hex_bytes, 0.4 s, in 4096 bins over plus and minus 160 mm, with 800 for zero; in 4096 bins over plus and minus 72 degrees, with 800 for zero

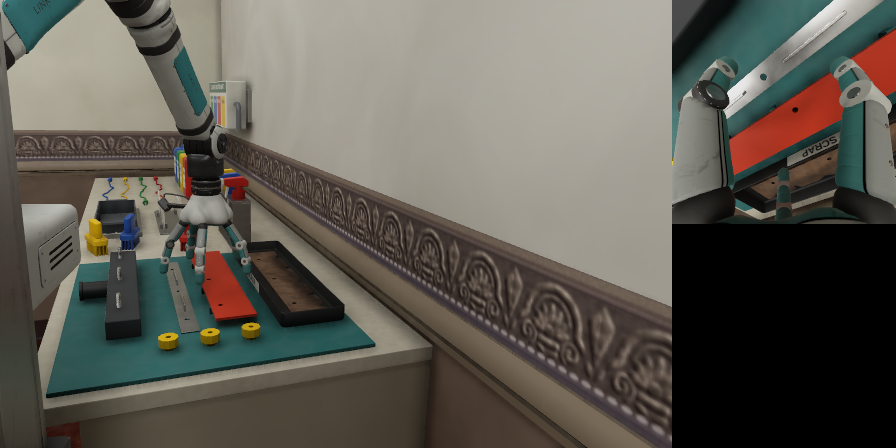R -257 342 1047, 0 100 0, 93 0 36, 158, tips 0 -88 147, 84 -27 147, 52 71 146, -52 71 146, -83 -27 147. Camera 411, 1 23 97, 100 -3 0

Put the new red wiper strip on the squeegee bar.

8057F991D800800800000800800800800800800800800800800800800800800800
